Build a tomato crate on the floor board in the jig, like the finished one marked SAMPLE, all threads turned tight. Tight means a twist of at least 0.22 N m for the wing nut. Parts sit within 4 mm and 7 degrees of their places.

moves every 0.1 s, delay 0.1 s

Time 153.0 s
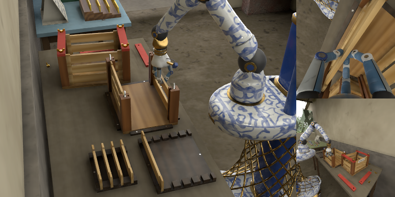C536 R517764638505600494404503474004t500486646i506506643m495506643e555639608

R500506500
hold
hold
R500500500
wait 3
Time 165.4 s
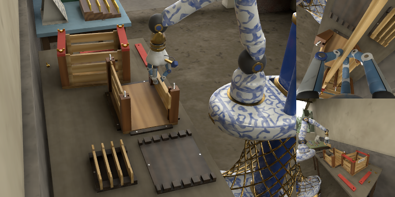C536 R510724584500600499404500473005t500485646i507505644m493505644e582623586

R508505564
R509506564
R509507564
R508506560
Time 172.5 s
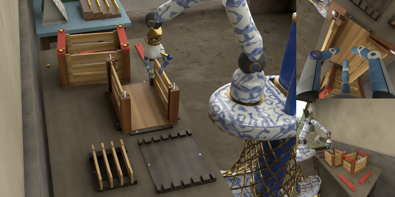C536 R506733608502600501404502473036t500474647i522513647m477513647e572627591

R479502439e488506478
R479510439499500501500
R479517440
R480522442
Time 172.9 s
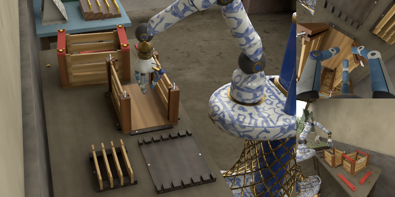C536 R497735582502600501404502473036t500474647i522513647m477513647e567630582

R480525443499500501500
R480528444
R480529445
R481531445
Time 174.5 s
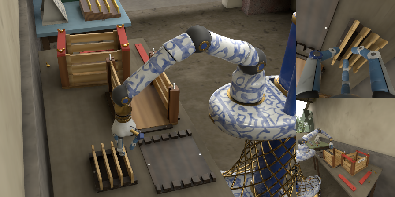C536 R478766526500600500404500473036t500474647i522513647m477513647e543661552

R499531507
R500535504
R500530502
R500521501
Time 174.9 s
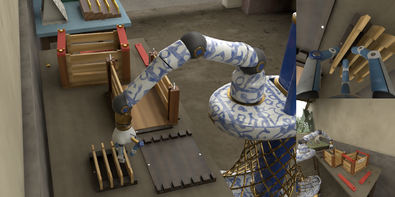C536 R478779529501600500404501473036t500474647i522513647m477513647e539667552

R500510500
R500503500
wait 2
Rt500503500i497499500m503498500
Rt500508500i492496500m508496500
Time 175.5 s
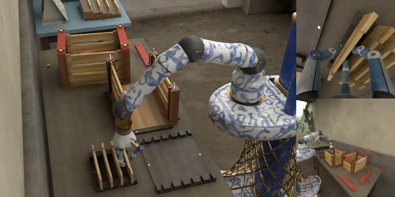C536 R477783529500600500404500473036t500474647i522513647m477513647e537670552

Rt500512500i489494500m511494500
Ri492495500
Rt500504498i494496497m506496497
Rt500508496i490494494m511493494
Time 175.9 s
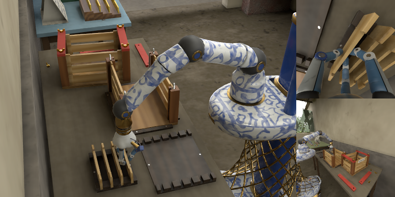C536 R477783529500600500404500473015t500485647i514508647m486508647e537670552

Rt500513493i485491490m515491490
Ri489492493m512492493
Rt500514493i493492496m507492495
Ri494492496m506492495
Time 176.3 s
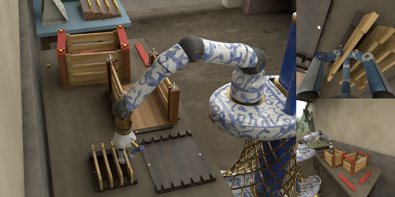C536 R477783529500600500404500473006t500486646i507506643m494506644e537670552

Ri495492496m506491495
hold
Rt500513493i495491495m505490495
R500498500
R500488501i496490496
R501476502500502500500
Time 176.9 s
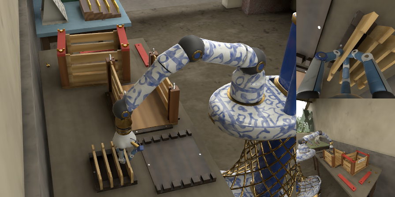C536 R477782529500600500404500473005t500485646i507506644m493506644e538670552

R503461506500509500500m504490496
R504449510500518500500
R506440514500524500500
R507437518500527499500t500513494i491493493m510493493
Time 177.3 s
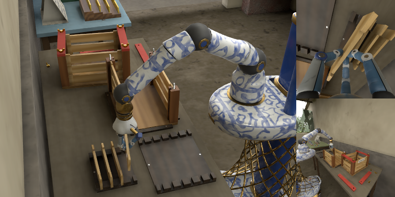C536 R479764532499600499400499491005t500485646i507505644m493505644e543659554

R508438521500529499500
R510442526500530499500
R513448535500532499500
R516457544501534498500
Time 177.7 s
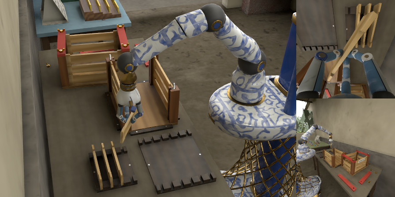C536 R482738542499600499406499534005t500485646i506506643m494506644e554644559

R519472552501533498500
R522485558500532499500
R523494562500530499500
R523498562501528499500e517487516
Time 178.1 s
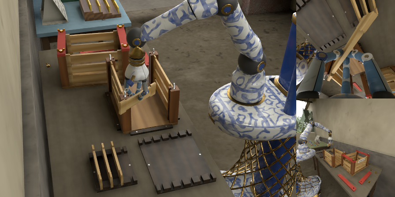C536 R491728565499600498432501574005t500485646i506506643m494506644e565633568

R521500559501526499500
R520500553501525499500
R515500541501520499500
R510500527501514499500
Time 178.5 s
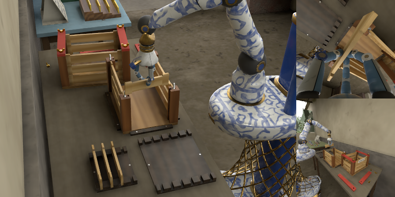C536 R500728589500600499465501594005t500485646i506506643m494506644e571628575

R505500513501508500500
hold
hold
Ri492492494m508491493
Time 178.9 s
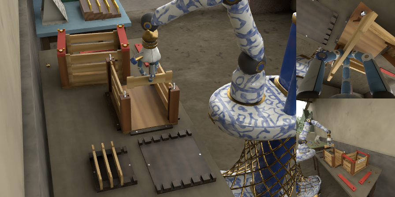C536 R502728594500600500474500597005t500485646i506506643m494506644e572627577

hold
hold
R500505500499500496500
R499510500498500493500
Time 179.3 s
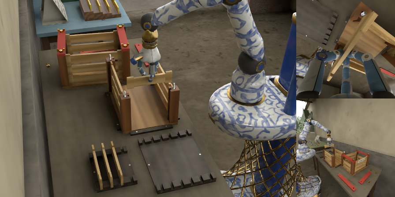C536 R502728594500600500474500597005t500485646i506506643m494506644e572628577

R498512501497500493500i491493494m509492494
R499512501497500493500
R500510501
R500508500
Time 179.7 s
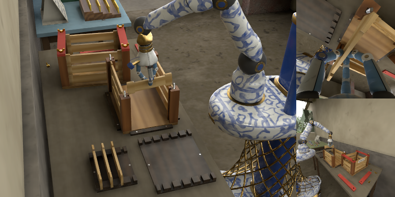C536 R502733594511599496474507596005t500485646i506506643m494506644e564632576

R501506499
R501505499500499500500
R500504499500498499500
R500503499
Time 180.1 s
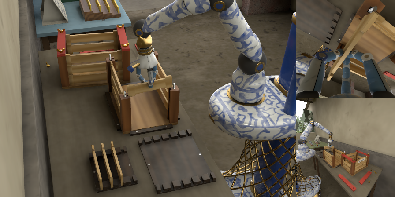C536 R502736593512599496473507596005t500485646i506506643m494506644e562633576

R498504500
R497504502500500502500
R498504502499500504500
R501504501499501504500
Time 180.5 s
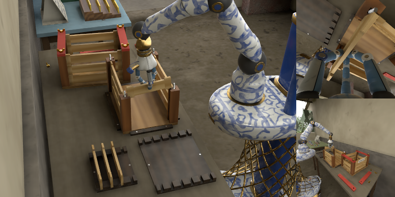C536 R501738594510599496473507596005t500485646i506506643m494506644e561634575

R501503499499501504500
R500503498499502504500
R501503498499502504500
R500503499499502503500
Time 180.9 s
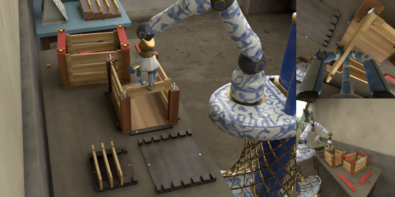C536 R501739593504600494474507596005t500485646i506506643m494506644e563632576

R499503500499500503500
R499503500499498503500
hold
R498500500
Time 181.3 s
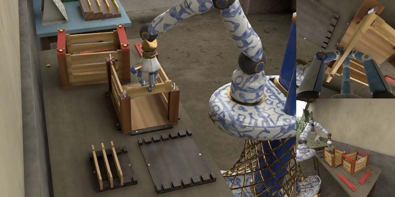C536 R501741593500600493473507596005t500486646i506506643m494506644e565631577

R498500500
hold
hold
R500500501
R502500501
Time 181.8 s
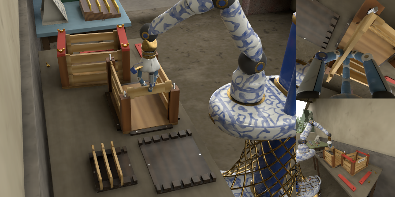C536 R501741593500600493473507596005t500486646i506506643m494506644e565631577

R502501501
R501504500
R501511500
R500520500
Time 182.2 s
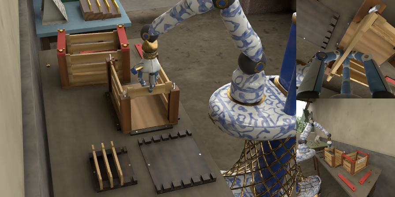C536 R502742594500600493473507596005t500485646i506506643m494506644e565631578

R500530500
R500539500
R500543500
R500543500
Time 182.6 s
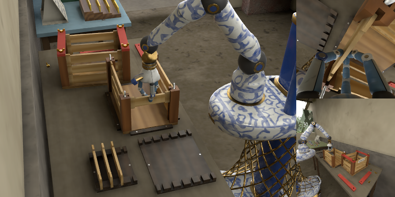C536 R502756594501600493473507596005t500486646i506506643m494506644e557636577

R500543500
R500541500
R500534500
R500525500
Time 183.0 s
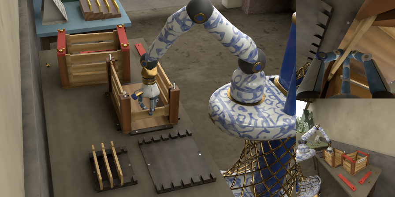C536 R502775594501600493473507596005t500486646i506506643m494506644e546645577

R500517500
R500511500
R500505500
hold
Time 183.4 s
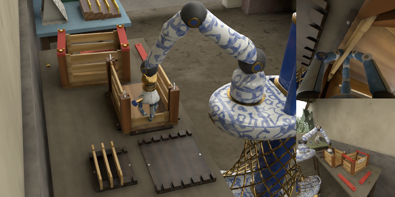C536 R502781594501600493473507596005t500486646i506506643m494506644e541650579

hold
R500501500t500506497i496496497m505496497
Rt500499500i499500500m501500500
Ri501500500m499500500
Rt500499500i501501500m498501500
Rt500498500i502501500m498501500
Rt500498500i502501500m497501500
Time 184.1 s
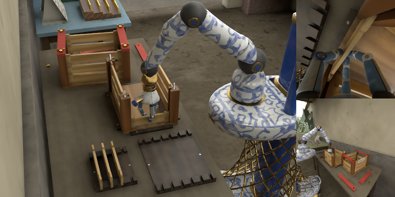C536 R502782594500600493473507596009t500483647i507507644m492507644e541650579

Rt500494500i509504501m490504501
Rt500495500i510503502m490504502
Rm492503502
Ri505501502
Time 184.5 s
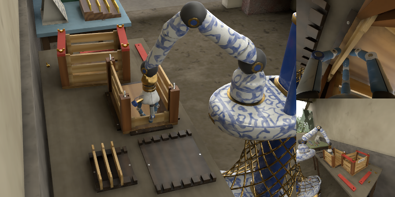C536 R502782594500600493473507596025t500478647i516510645m484511646e541650579

Ri503501501m498500501
hold
Rm499500500
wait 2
R500489500t500497500i503502500m497502500
R500477500500499500500
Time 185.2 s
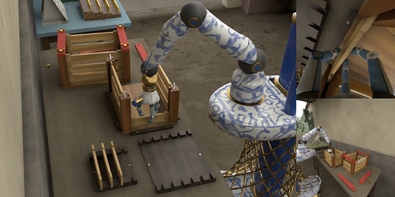C536 R502782594500600493473507596029t500477647i520511646m481511646e541650579

R500462500500493500500
R500451500501486500500
R499443498501479500500
R497442492501473499500
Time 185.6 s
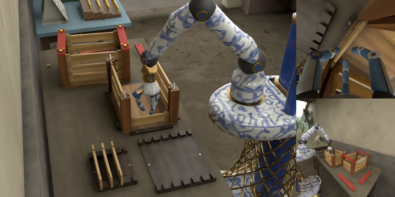C536 R502767594500600493463506593036t500474647i522513646m478513647e550641578

R489451477502469499500
R482463462502468500500
R477479450501469500500
R474492445501470500500
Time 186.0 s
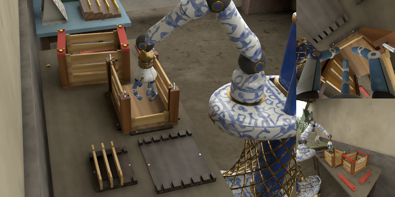C536 R498746584502600496428504569036t500474647i522513646m478513647e560634576

R473504444501470501500
R474511444500470501500
R475516445500472501500e480525476
R475521447500473502500
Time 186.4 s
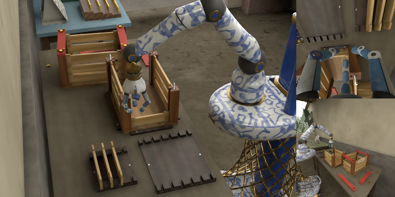C536 R486746561503600499405503531036t500474647i522513646m478513647e554641568

R476525448500475502500
R477527450499477502500
R478527454499480502500
R481526459499483502500
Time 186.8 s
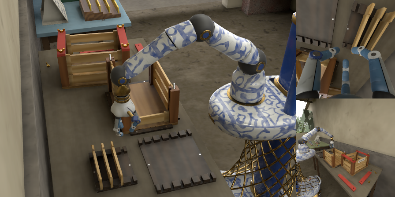C536 R476756539502600501400502494036t500474647i522513646m478513647e544655557

R486521469499487502500
R491514479499492501500
R495507490499496501500
hold
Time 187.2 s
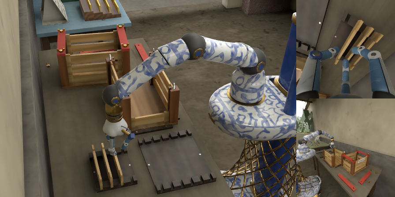C536 R470765525501600500403501474036t500474647i522513646m478513647e538669552

hold
hold
hold
R497509504
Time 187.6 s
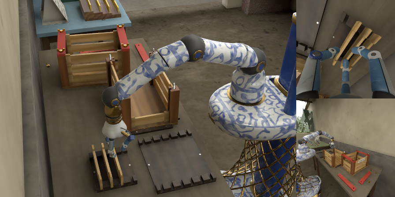C536 R469765524500600500404500473036t500474647i522513646m478513647e538669551

R495520508
R496531507500501500500
R499535503
R500530501
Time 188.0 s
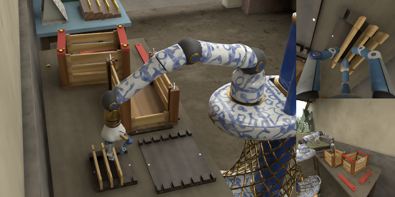C536 R468773526501600500404501473036t500474647i522513646m478513647e535674552

R500521500
R500510500
R500503500
hold
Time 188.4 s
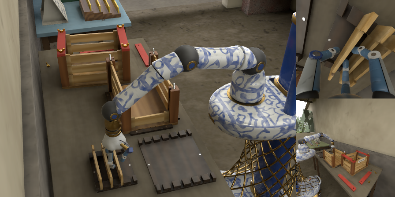C536 R468783526501600500404501474036t500474647i522513646m478513647e534680551

hold
Rt500505500i496497500m505497500
Rt500511500i491494500m510494500
Rt500512500i490494500m510494500
Rt500506500i495497500m505497500
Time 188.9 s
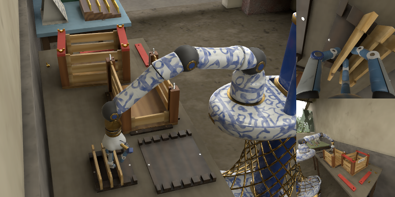C536 R468783526500600500404500474027t500479647i519511647m482511647e534680551

Rt500504498i494497497m506496497
Rt500508496i490494494m511493494
Rt500513493i485491491m515490490
Ri489492494m511491493
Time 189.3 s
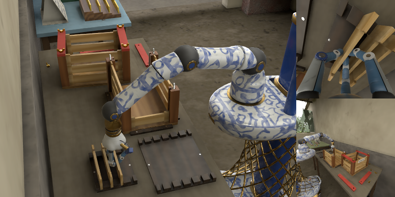C536 R468783526500600500404500474011t500485646i511507645m490507645e534679551

Rt500514493i494492496m507492495
Ri495492497m506492496
Ri496492496m506491495
Ri496491496
hold
R500493501t500513493m505490495
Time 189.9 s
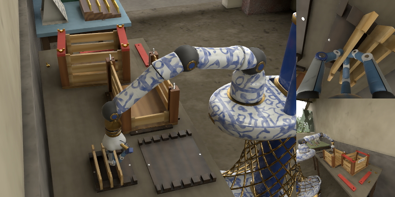C536 R468783526500600500404500474006t500486646i507506644m493506644e534680551

R500482501
R502467504500505500500t500514493i497491496m504490495
R505452509500514500500
R508442514500522500500
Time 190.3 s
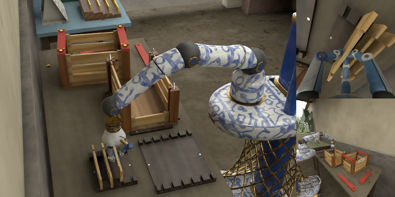C536 R468776527500600500403500477006t500485646i507506644m493506644e535674552

R509437517500527500500i498490497m503490496
R511440521500531499500
R514447527500536498500
R518455536500539498500
